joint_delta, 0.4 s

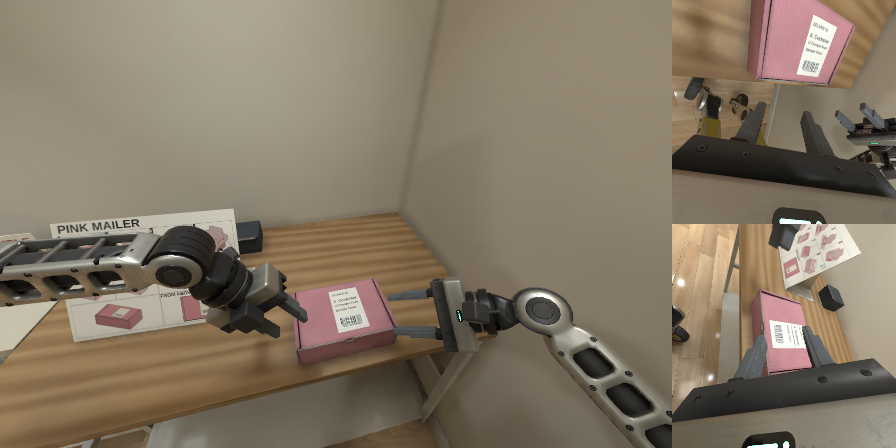R joints 23 36 -33 110 89 -63 -102, 399 -34 188, 7 88 -47, 64 32 70, 50. L joints 64 75 -77 140 76 -57 91, 325 159 201, 22 -45 -86, 39 -77 50, 50. Torso joints 483. Base. Camera 126 21 573, 80 20 -57, 24 -97 0

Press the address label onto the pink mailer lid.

done
